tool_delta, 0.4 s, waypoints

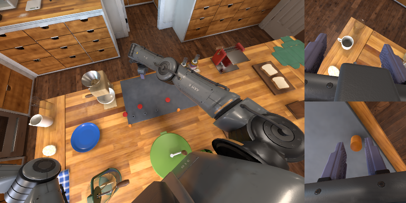R -76 721 517, 0 100 -1, 18 1 98, 34. L -698 266 51, -45 70 55, 77 0 64, 94. Base. Head -39 69. Camera 1689, 0 93 36, 100 0 0

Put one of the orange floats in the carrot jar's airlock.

R500501507500500500483 L500500500 B500500500
